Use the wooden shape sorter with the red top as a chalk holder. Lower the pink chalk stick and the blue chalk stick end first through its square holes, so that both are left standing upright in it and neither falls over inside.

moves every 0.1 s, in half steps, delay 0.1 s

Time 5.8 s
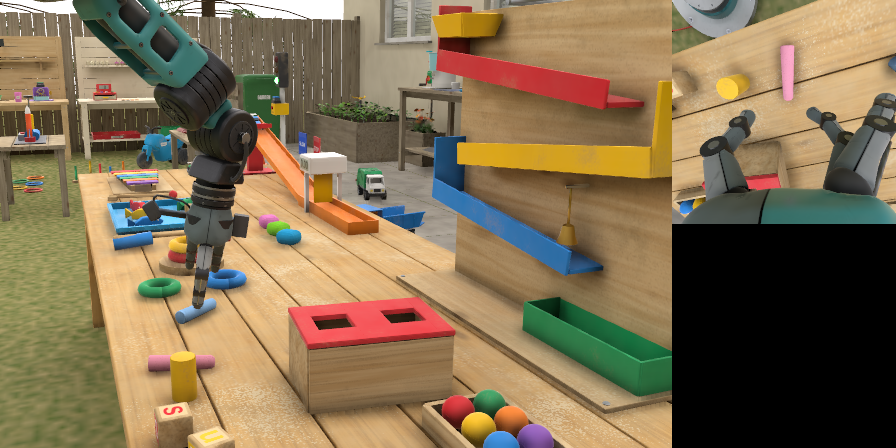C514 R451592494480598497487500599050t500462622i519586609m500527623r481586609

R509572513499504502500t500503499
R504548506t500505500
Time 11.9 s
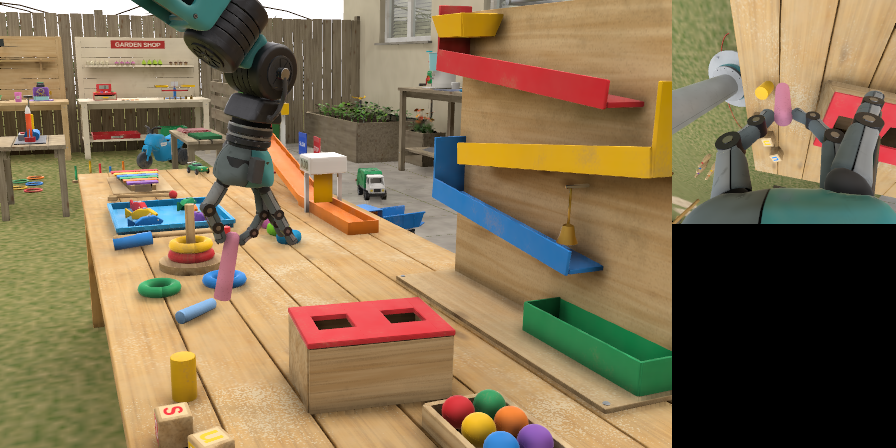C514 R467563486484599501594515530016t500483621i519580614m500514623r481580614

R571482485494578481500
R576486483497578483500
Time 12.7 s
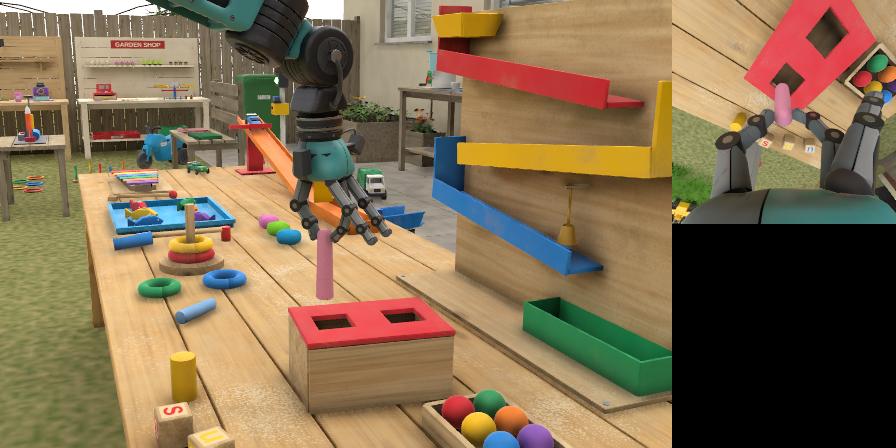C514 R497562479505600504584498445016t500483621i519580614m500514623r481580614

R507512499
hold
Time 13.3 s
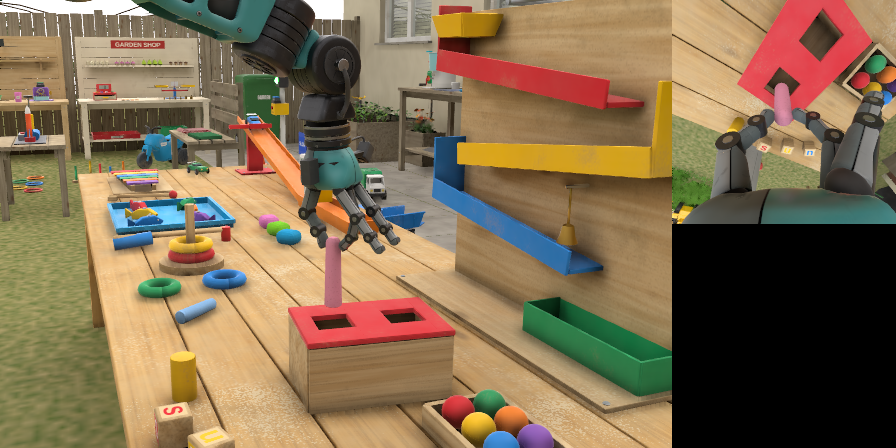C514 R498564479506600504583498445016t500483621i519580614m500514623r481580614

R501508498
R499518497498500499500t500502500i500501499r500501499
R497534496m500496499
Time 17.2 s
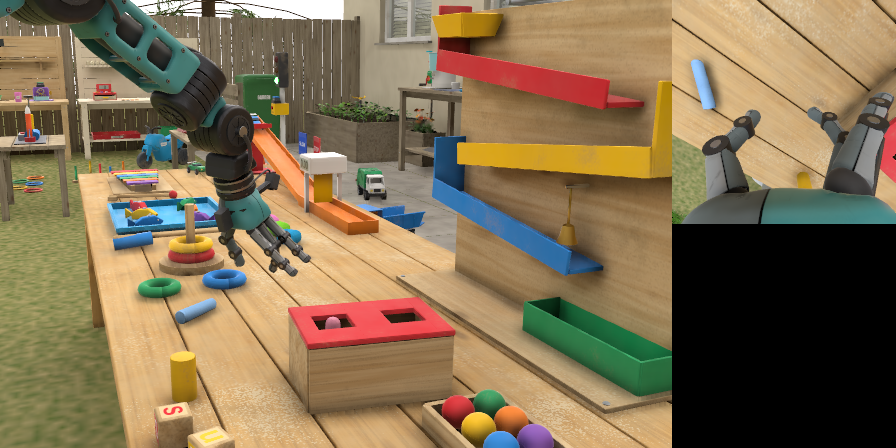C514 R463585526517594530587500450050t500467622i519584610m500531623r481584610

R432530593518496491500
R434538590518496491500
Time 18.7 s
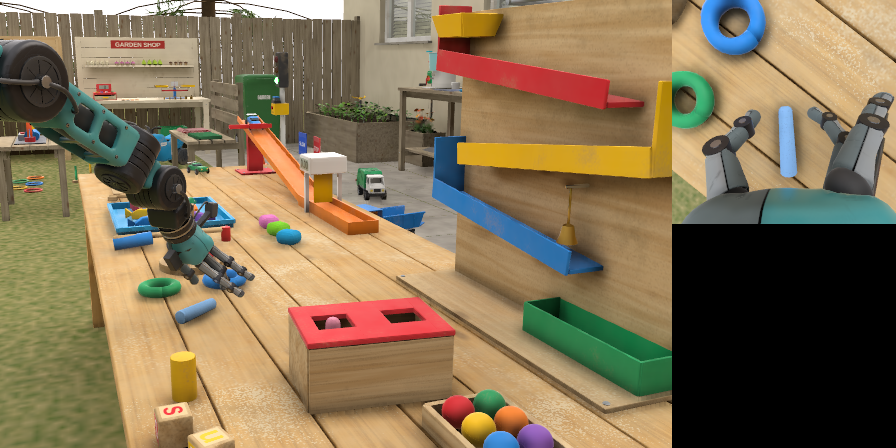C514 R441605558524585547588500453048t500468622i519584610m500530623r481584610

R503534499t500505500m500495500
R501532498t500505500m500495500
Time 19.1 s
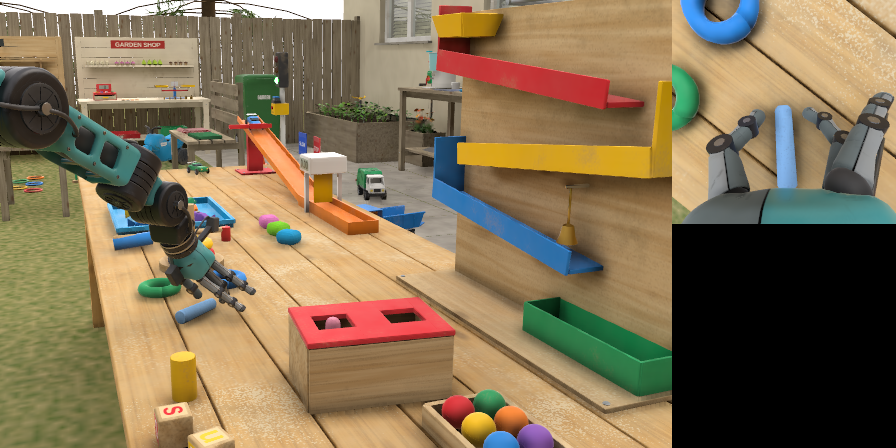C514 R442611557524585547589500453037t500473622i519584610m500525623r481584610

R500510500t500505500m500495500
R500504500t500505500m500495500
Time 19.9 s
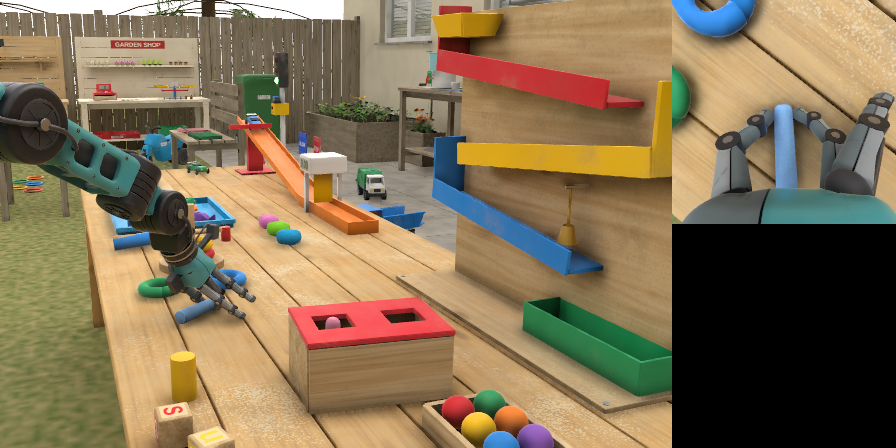C514 R442613557524585547589500453017t500483622i519585610m500515624r481585610

hold
hold
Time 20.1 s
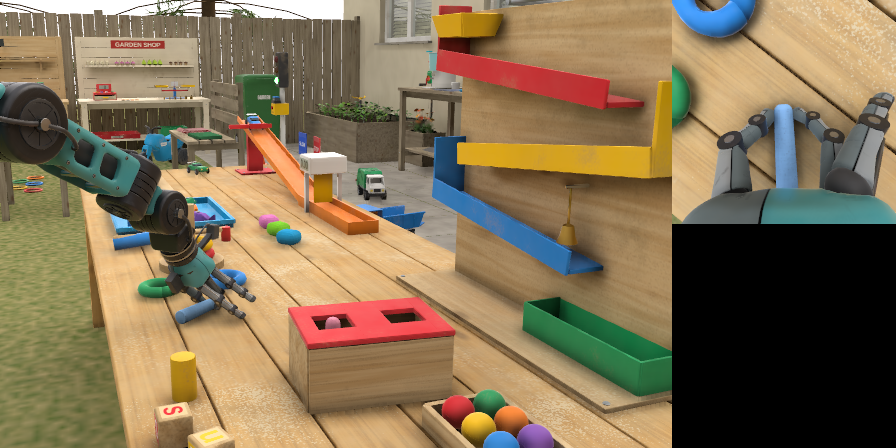C514 R442613557524585547588500453017t500483622i519584610m500515623r481584610

R500494500i500500499r500500499
R500486500497500501500t500501500
R499474497495500502500
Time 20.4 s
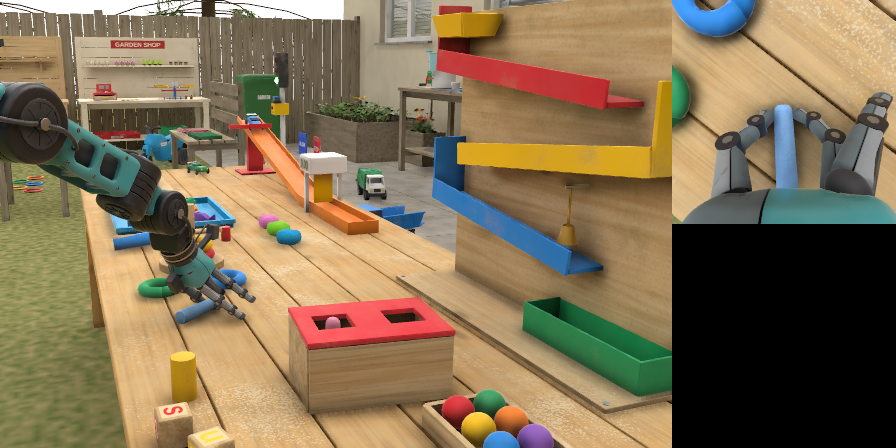C514 R442613557524585547588500453018t500482621i519583611m500515623r481583611

R495466493491500504500i500502498r500502498
R493458487485500508500
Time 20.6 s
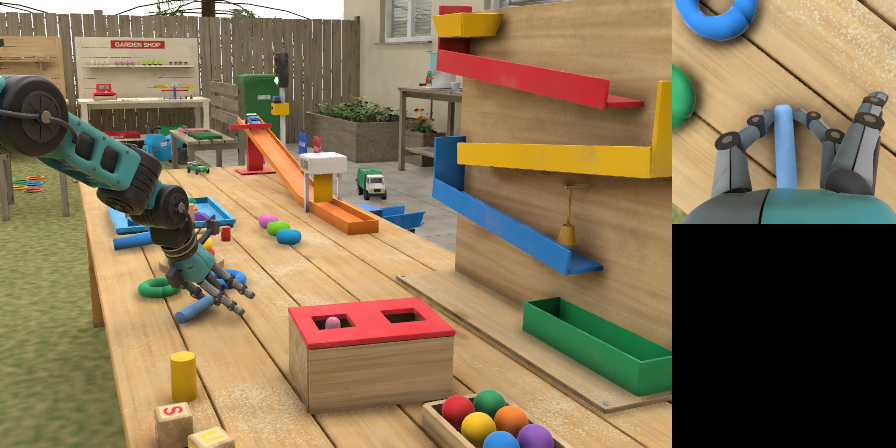C514 R442610557524586545588500453018t500482622i519581613m500515623r481581613

R492458485478500511500
R489460481476500512500
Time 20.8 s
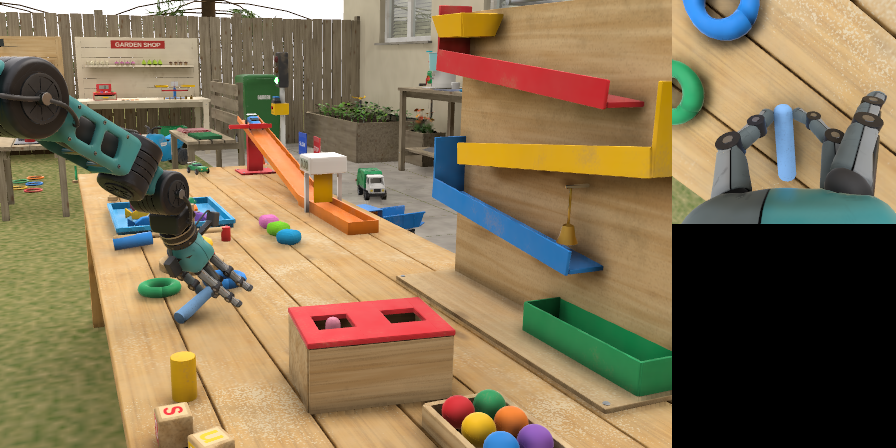C514 R441605555521590539588500453018t500482622i519581613m500515623r481581613

R487462478477500511500
R485466472479500510500
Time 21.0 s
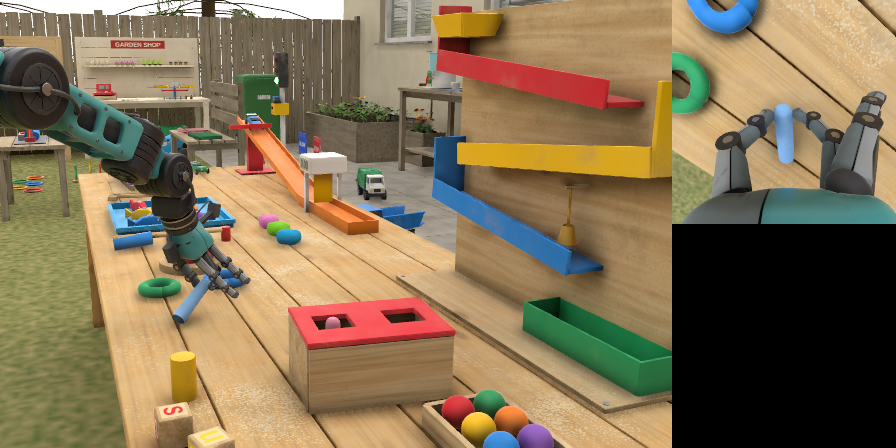C514 R439601553516594531589500453018t500482622i519581613m500515623r481581613

R486470470484500510500
R489480474490500506500
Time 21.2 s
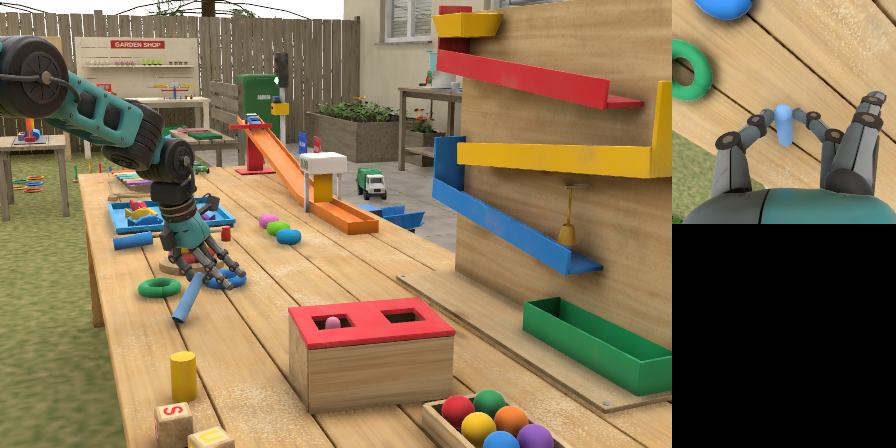C514 R438597550513596525589500454018t500482622i519581613m500515623r481581613

R491488482
R496494491
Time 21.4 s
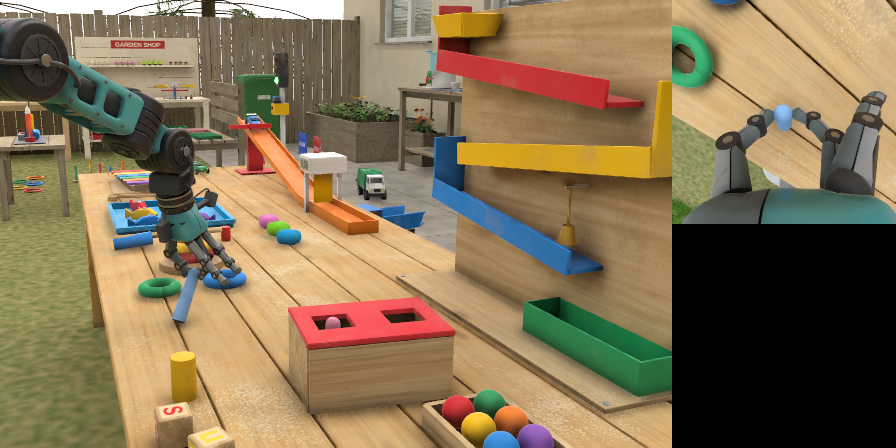C514 R436596547511597522589500454018t500482622i519581613m500515623r481581613

hold
hold
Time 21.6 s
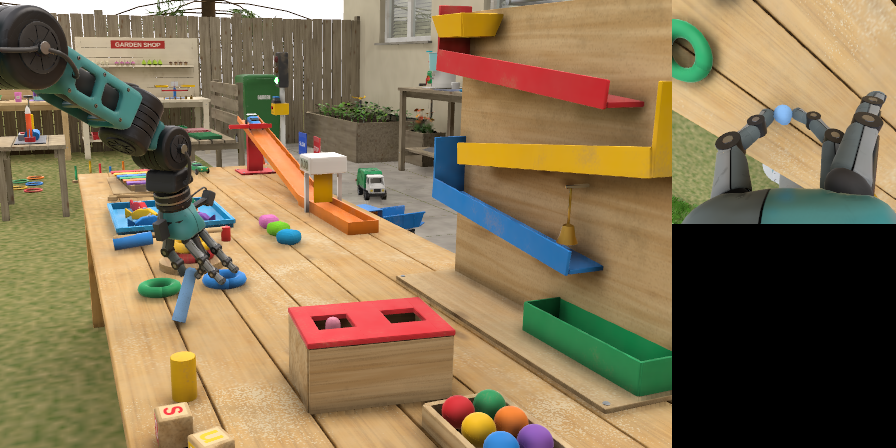C514 R436595547511597522589500454018t500482622i519581613m500515623r481581613

hold
Rt500504499i500503498m500495499r500503498
Ri500502499r500502499
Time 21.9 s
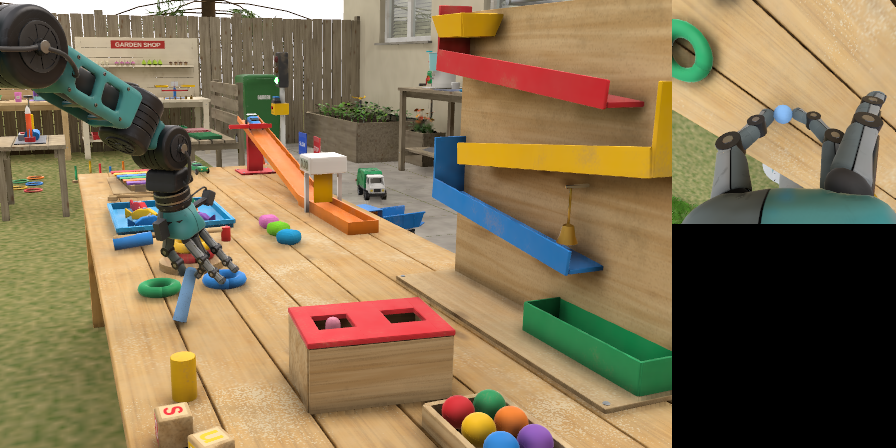C514 R436595547511597522589500454018t500482622i519581613m500515623r481581613

R500490500i500501499r500501499
R504476497t500504499i500499501m500495498r500499501
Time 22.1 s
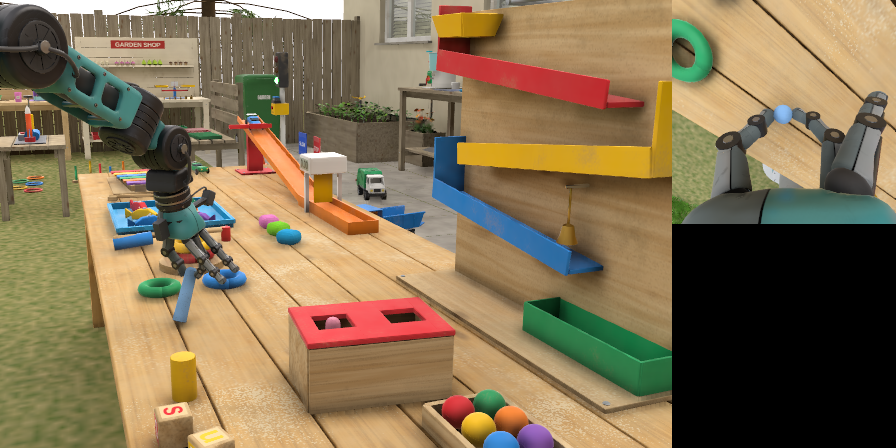C514 R436595547511597522589500454016t500483622i519582612m500514623r481582612

R511454492
R522436484501502498500
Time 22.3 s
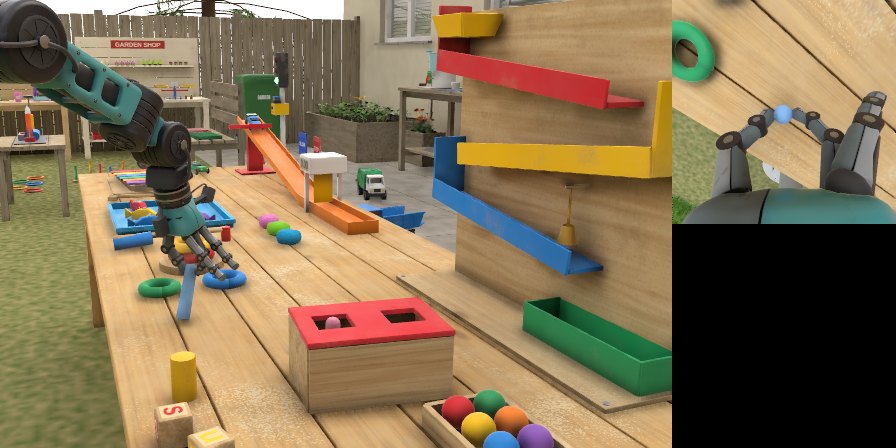C514 R437592546511597522589500454016t500483622i519580614m500514623r481580614

R542428470505504496500
R560426457505506494500
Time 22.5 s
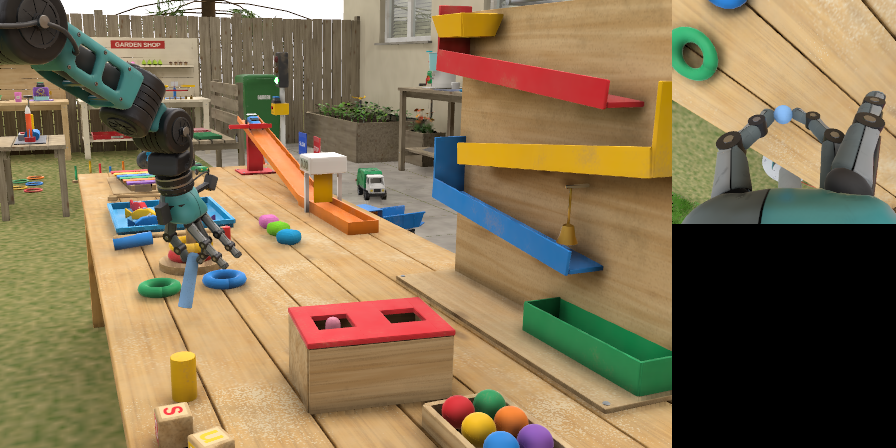C514 R439584544513597523588500453016t500483622i519581613m500514623r481581613

R573432445506508492500
R580444440509510491500
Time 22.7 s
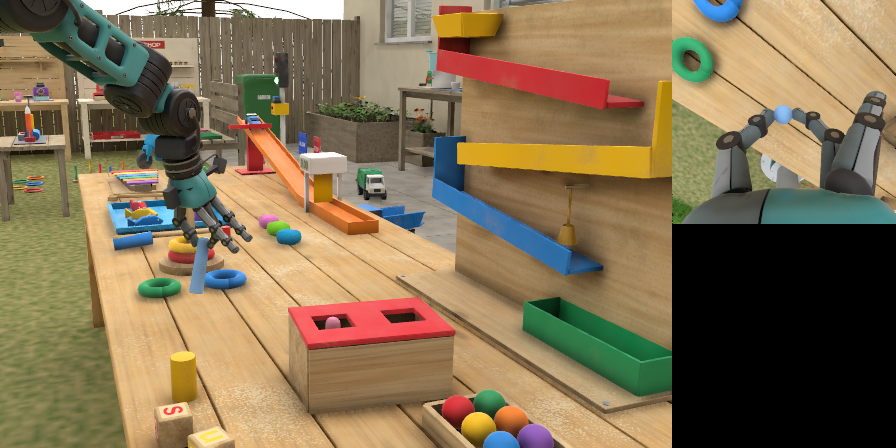C514 R447576539516596525587498450016t500483622i519581613m500514623r481581613

R586456438509510491500
R589462436509510491500
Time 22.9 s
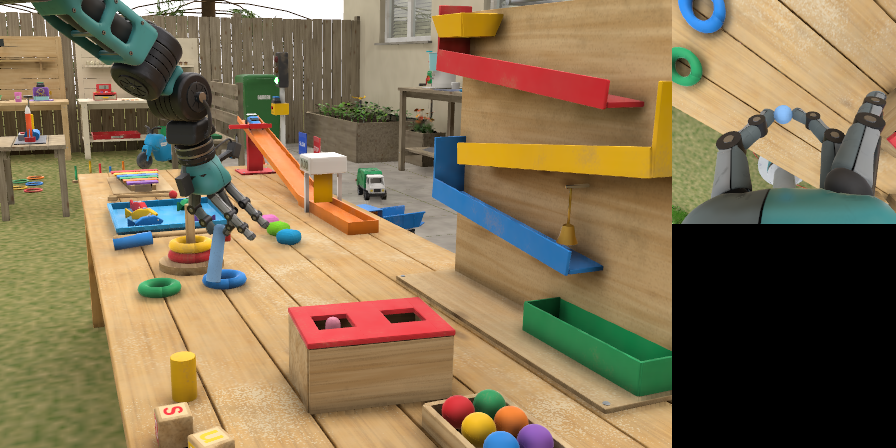C514 R456571532520594527585497447016t500483622i519581613m500514623r481581613

R589468436512510490500
R590474434513510488500
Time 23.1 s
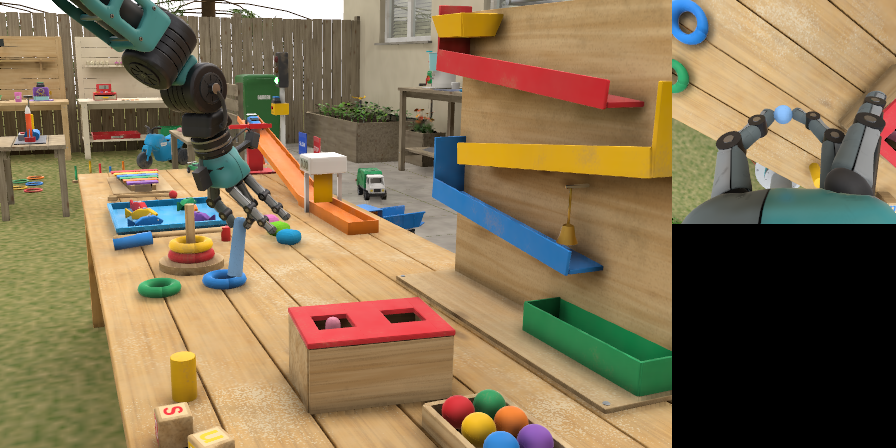C514 R465567525524592530583497444016t500483622i519581613m500514623r481581613

R590478434513510488500
R590482434513510491500
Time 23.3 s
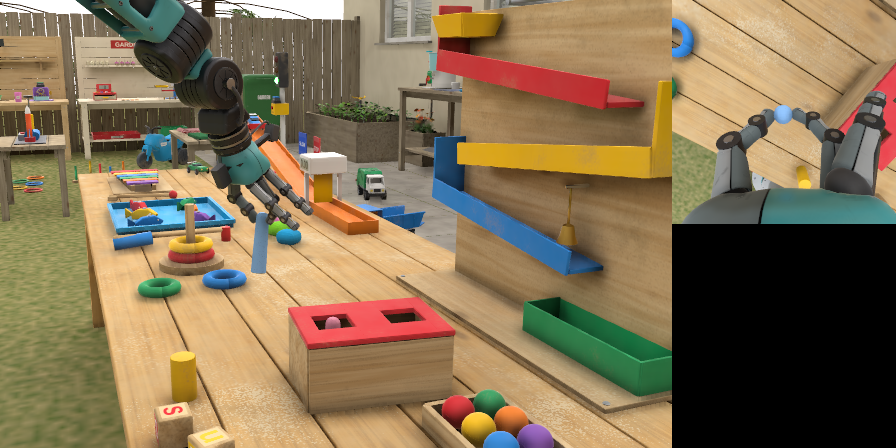C514 R475564518529590533580496441016t500483622i519581613m500514623r481581613

R591484432513510491500
R594488431512510490500
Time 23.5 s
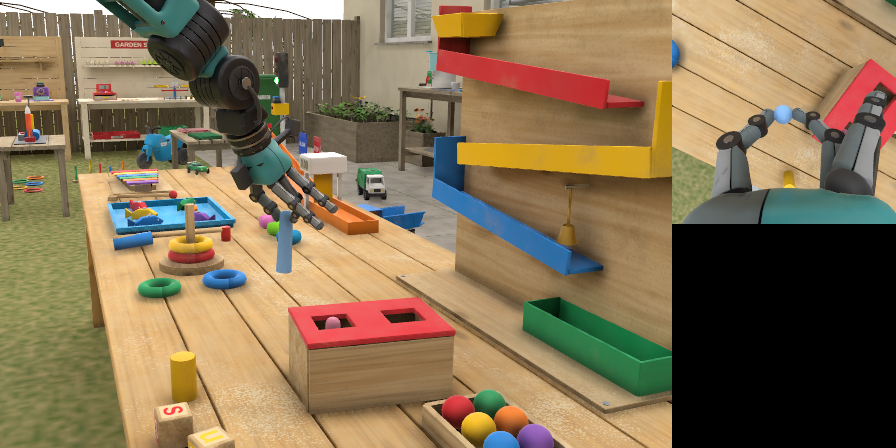C514 R485562511533587537578497437016t500483622i519581613m500514623r481581613

R592492435511508492500
R594496431511508492500
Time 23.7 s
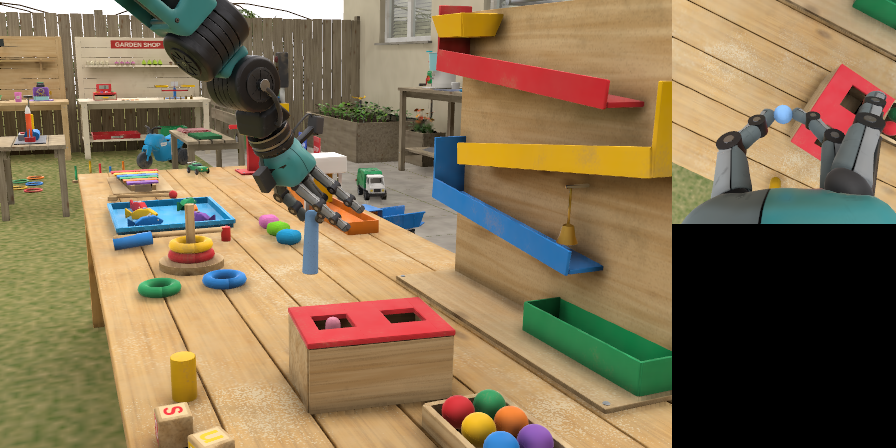C514 R494561503538584539576496435016t500483622i519581613m500514623r481581613

R593498433511506492500
R589502436510506494500
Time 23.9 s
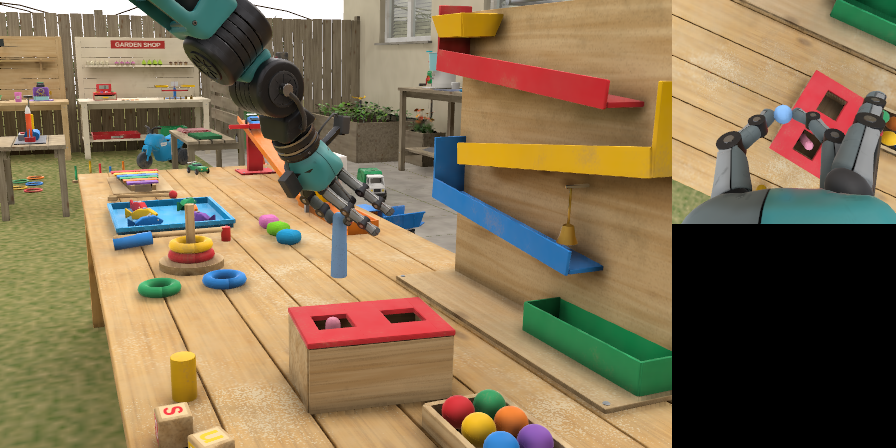C514 R504561496541581541574497432016t500483622i519581613m500514623r481581613

R581508443507504495500
R564514454504502497500
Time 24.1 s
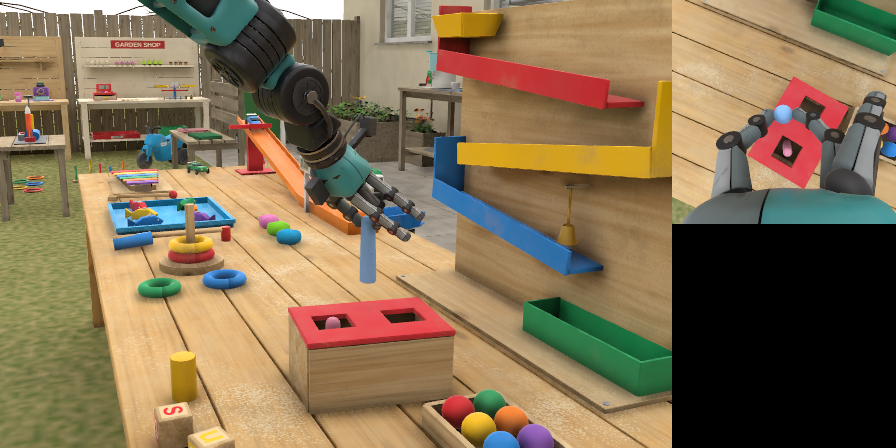C514 R514561489544579543572498431016t500483622i519581613m500514623r481581613

R542518470503502499500
R522516484
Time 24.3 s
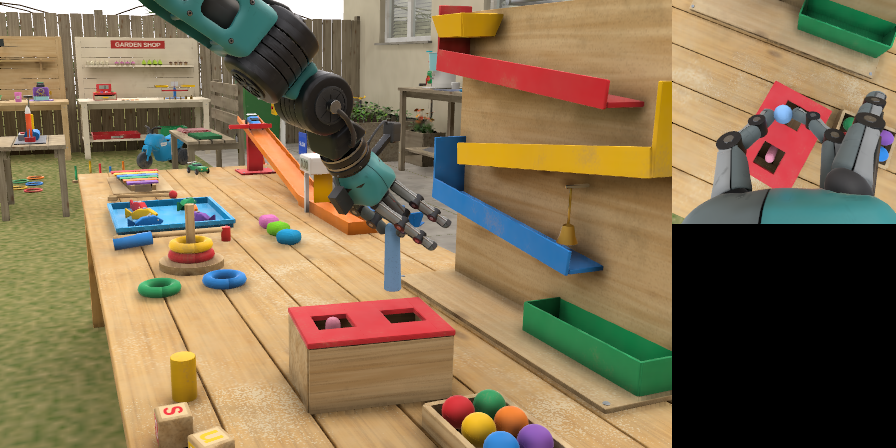C514 R520563484545578544572498430016t500483622i519581613m500514623r481581613

R507510495
hold
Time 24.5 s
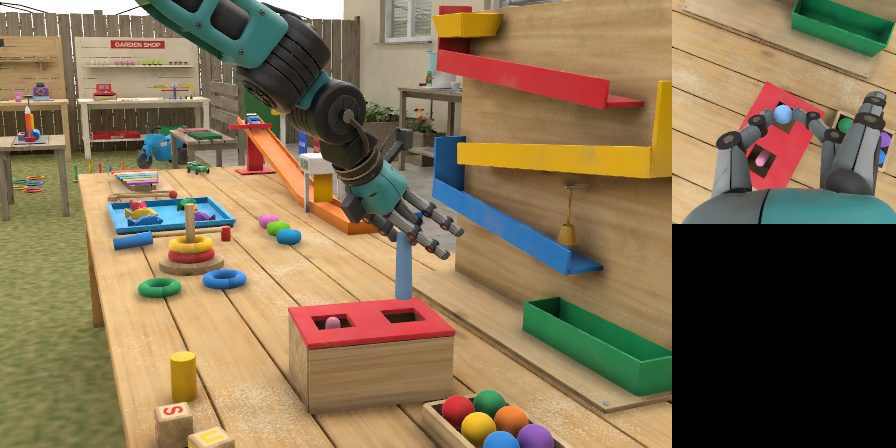C514 R522564483545578544572498430016t500483622i519581613m500514623r481581613

hold
hold
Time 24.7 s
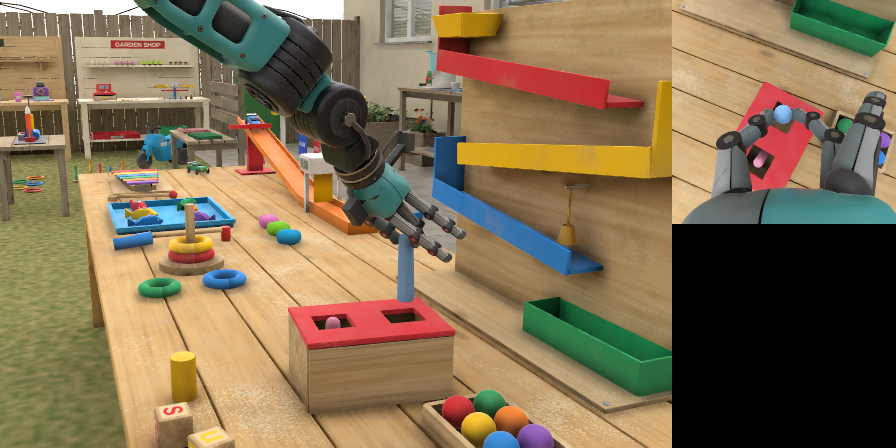C514 R522564483545578544572498430016t500483622i519581613m500514623r481581613

hold
R499506502
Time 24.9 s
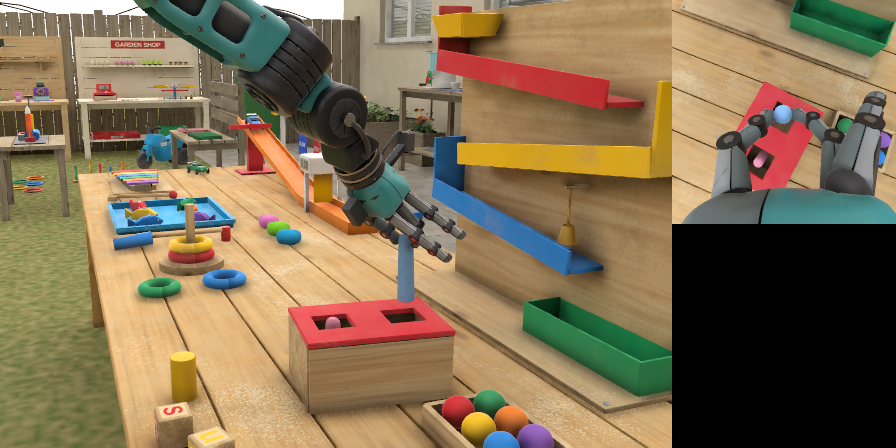C514 R522564483545578544571498430016t500483622i519581613m500514623r481581613

R499518502497500501500
R496534503496498503500t500503499m500496499
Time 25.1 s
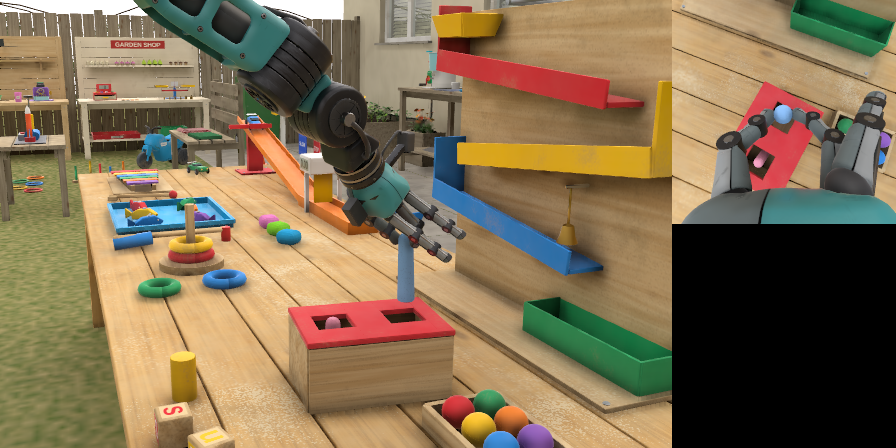C514 R522565483545578544571498430016t500483622i519581613m500514623r481581613

R495546504496498503500m500497499
R498556504496500503500i500501499r500501499
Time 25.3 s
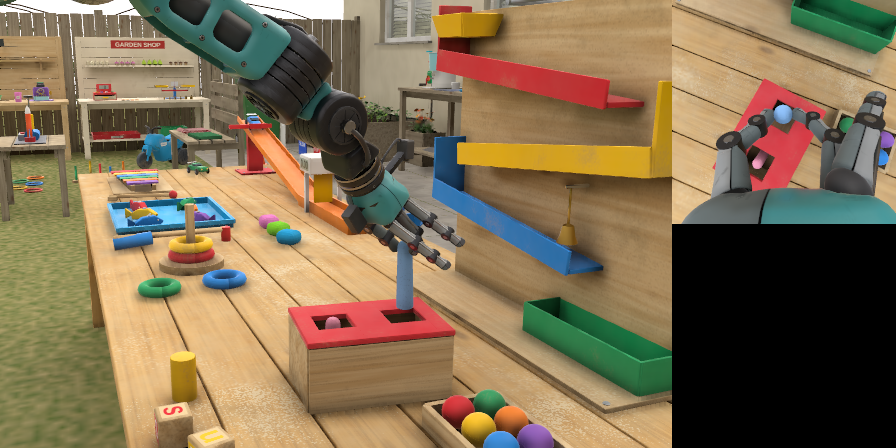C514 R521570484544579543572498431016t500483622i519581613m500514623r481581613

R499562502t500502499
R500562500
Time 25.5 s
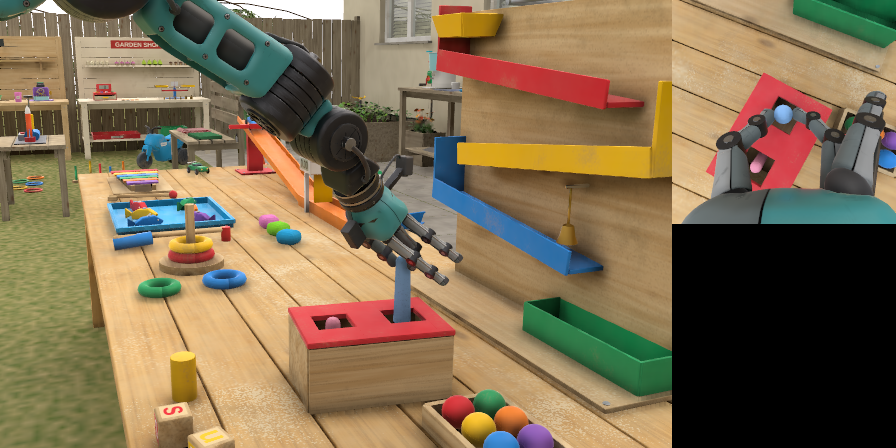C514 R521576484543580542572498431017t500483622i519581613m500515623r481581613

R500556500i500502498r500502498
R500544500i500503497m500497499r500503497
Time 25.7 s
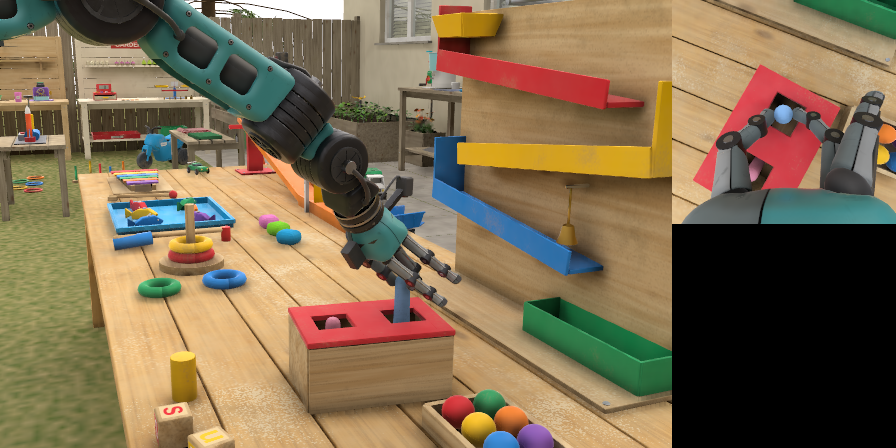C514 R521583484543580542572498431017t500483622i519580614m500515623r481580614

R500534500
R500522500
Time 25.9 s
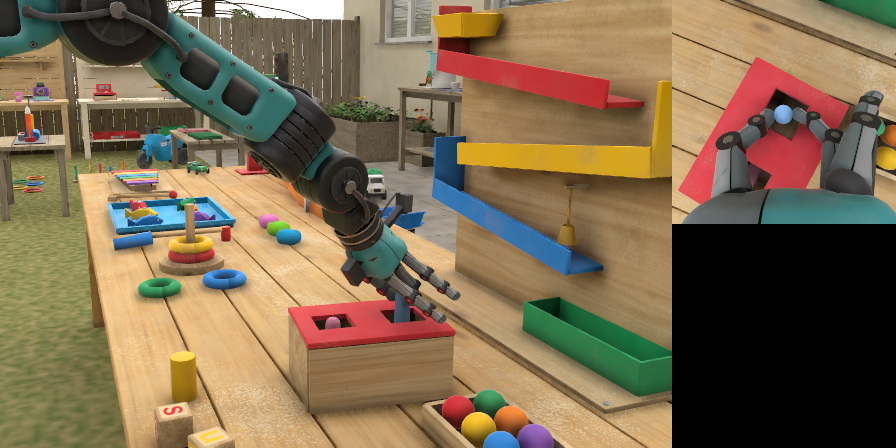C514 R521587484543580542572498431017t500483622i519579614m500515623r481579614

R500514500
R500508500
